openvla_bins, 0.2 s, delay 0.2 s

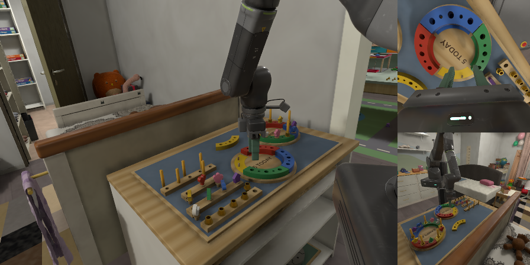R 172 62 758, 8 92 38, -2 39 -92, 44. Base. Camera 439, -9 -92 -39

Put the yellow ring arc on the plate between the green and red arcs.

119 116 159 124 101 116 103 128 128 128
